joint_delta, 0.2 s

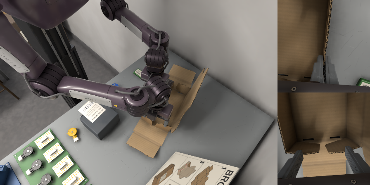R joints 12 -3 -15 79 -48 -90 -28, 465 -59 77, 3 0 -100, 100 2 3, 81. L joints 1 3 -19 90 -56 -86 -14, 393 76 53, 3 0 -100, -100 -2 -3, 3. Torso joints 886. Base. Camera 567 -350 749, -28 46 -84, 87 49 -2

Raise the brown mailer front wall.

R493502526495492497490501 L516498469483518505510497 B500500500
